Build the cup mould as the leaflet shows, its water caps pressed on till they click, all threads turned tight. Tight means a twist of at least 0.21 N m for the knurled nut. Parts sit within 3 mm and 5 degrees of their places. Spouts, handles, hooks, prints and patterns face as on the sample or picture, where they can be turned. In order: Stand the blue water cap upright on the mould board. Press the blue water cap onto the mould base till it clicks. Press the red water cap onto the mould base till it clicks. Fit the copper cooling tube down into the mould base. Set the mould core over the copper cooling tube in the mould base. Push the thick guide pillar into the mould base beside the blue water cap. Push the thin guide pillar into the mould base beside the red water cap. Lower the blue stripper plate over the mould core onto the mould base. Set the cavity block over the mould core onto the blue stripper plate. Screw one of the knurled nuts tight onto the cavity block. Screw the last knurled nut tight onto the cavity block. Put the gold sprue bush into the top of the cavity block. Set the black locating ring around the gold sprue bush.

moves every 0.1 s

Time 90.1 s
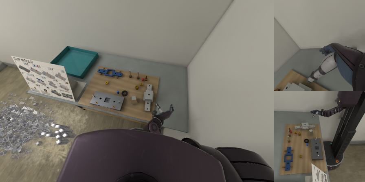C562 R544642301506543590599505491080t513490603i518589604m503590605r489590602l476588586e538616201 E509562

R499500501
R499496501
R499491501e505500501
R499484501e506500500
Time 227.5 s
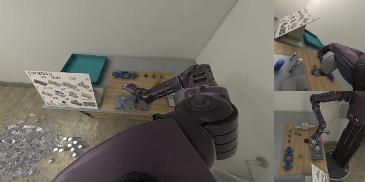C562 R482643326468592523433461563056t513507604i520576606m505576605r492533556l482533550e573580314 E472562

R541494539513502499500t500509500i500489500m500488500
R540495541512502497500t500504500i500499500m499500500e522480492
R540497541511502494500t500508499i500499500m500500499r500501498l500501499e517480495
R540498542509503492500t500499500i500499500m500499500r500501500e514481496
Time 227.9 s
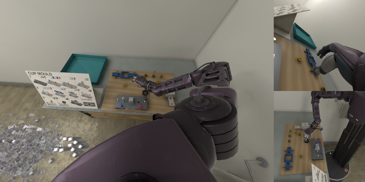C562 R500640345471587540433451557036t513518604i520567605m505567605r492534555l482533550e582572311 E472562

R540499542505504491500t500502500i500495500m500495500r500500499l500500499e512482497
R540500543502504490500t500498501m500497501r500500501l500500501
R540500543497504489500t500501500i500499500m500501500
R539501543492503488500t500506499i500497499m500498499r500500499l500500499
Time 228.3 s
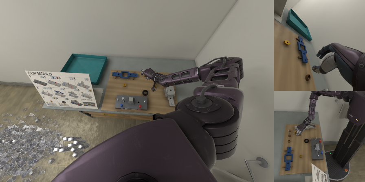C562 R517640362485588544430459558032t513518605i520562605m505563605r492534555l482533550e586566310 E472562

R537502540487503489500t500502500i500498500m500498500r499500500l501500500
R533504537483502491500t500505499i500496499m500496499r500500499l500500499
R528504533481502494500t500496501i500500501m500499501r500500501l500500501
R523504529481501496500
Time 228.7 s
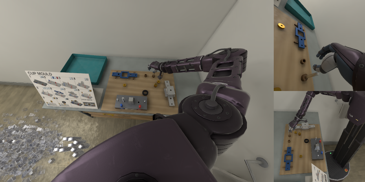C562 R531642376497597524428481567025t513522604i520560605m505560605r492534555l482533549e583559315 E472562

R520504525483501497500
R517504521485501497500
R512505513488501498500
R507505507492500499500e485506508
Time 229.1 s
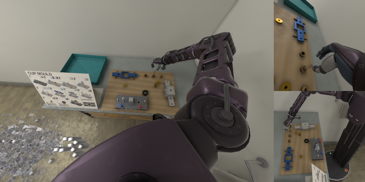C562 R539644384500600504428497569030t513518605i520561606m505561606r492534556l482533550e571553324 E472562

R503504501
hold
hold
hold
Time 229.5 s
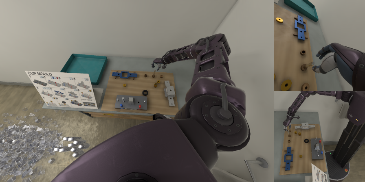C562 R539646385500600500428500569030t513518605i520561606m505561606r492534556l482533550e569555325 E472562

hold
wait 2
R499498498
hold
hold
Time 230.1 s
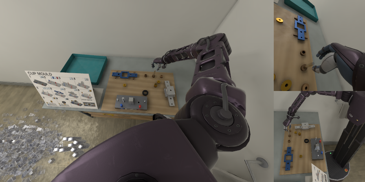C562 R539645385500600500428500569030t513518605i520561606m505561606r492534556l482533550e570555325 E472562

R500499499499500500500
hold
hold
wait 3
R499505499t500504499i500497499m500498499
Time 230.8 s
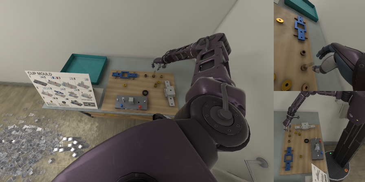C562 R539645385500600499428500569030t513518605i520561606m505561606r492534556l482533550e569555325 E472562

R498512499t500508499i500494499m500496499r500500499l500500499
R498519499t500503499i500497499m500499499r500500499l501500500
R499522499t500505499i500497499m500498499l500500499
R500520499t500499500i500499500m500498500r500500501l501500500
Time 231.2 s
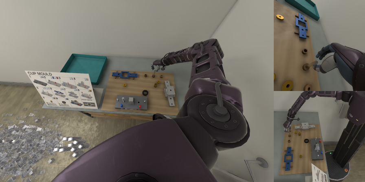C562 R539652385500600499428500569022t513523604i520557605m505559604r492534555l482533550e567561325 E472562

R499515499t500502500m500499500r500500501
R499508499t500506499i500498500m500497500r500500498l500500498
Rt501507498i500497499l500500498
Rt500499500i500500501m500500501r500500501l500500501
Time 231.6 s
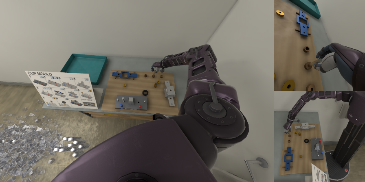C562 R539656385500600499428500569015t513528603i520554605m505556604r492534554l482533548e565565325 E472562

Rt500495502i500502501m500500501r500500502l500500502
Rt499494502
hold
Rt500499500
Rt500506500i500494500m500495500
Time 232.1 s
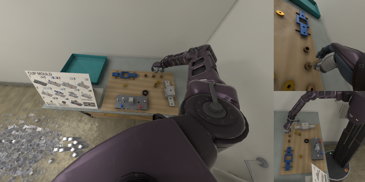C562 R539656385500600500428500569020t513523605i520556606m505556605r492534556l482533550e565565325 E472562

Rt500506500
Ri500494500m500495500
Rt500505500i500494500m500495500
Rt500505500i500494500m500495500
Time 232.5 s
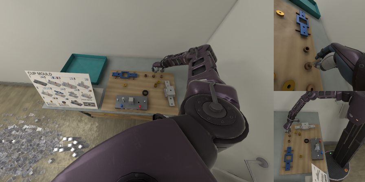C562 R539656385500600500428500569007t513529605i520549606m505549606r492534556l482533550e565565325 E472562

Rt500505500i500494500m500495500
Rt500502499i500497499m500499499
Rt501507497i499496498m500498498r500500499l500500499
Rt501511496i499496498m500496498r500500497l500500498
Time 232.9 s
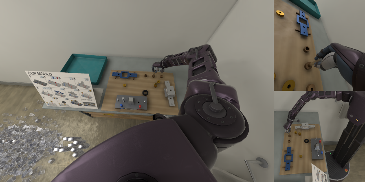C562 R539656385500600499428500569005t512530605i520547606m505548605r492534555l482533550e565565325 E472562

Rm500496498l501500498
Ri499495498m500495498l501500498
Rr500500498l501501498
Rt501509497r500500498
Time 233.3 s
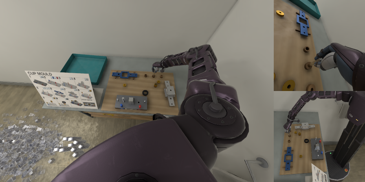C562 R539656385500600500428500569004t513531604i520547606m506548605r492534552l483534547e565565325 E472562

hold
Rr500500498l500500498
hold
Re505506496
Rr500500498l500500498
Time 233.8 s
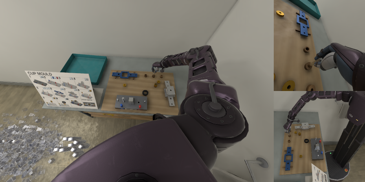C562 R539656385500600499428500569004t513531604i520547606m506548605r492534550l482534545e566566324 E472562

Re508508492
Re507508493
Re507509492
Rt502509497r500501499l500501499e506509492
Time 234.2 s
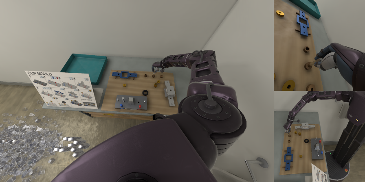C562 R539656385500600499428500569004t513531604i520547605m506548605r492534548l482534544e568569322 E472562

Re505509493
Re505510493
Re504510493
Rt501509497r499501499e504511492
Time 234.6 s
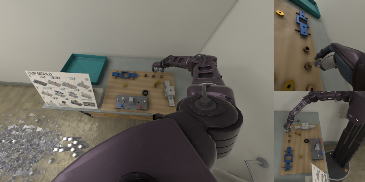C562 R539656385500600499428500569004t513531604i521547606m506548605r492535547l482535543e570573319 E472562

Re503512492
Re503513491
Re502513491
Re501513491
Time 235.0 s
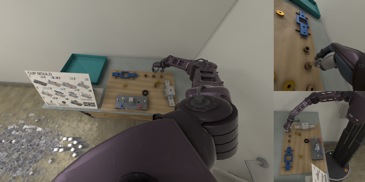C562 R539656385500600499428500569004t513531604i521547606m506548605r491535547l482535543e572577316 E472562

Re500514491
Re499515491
Re497516491
Re496516491
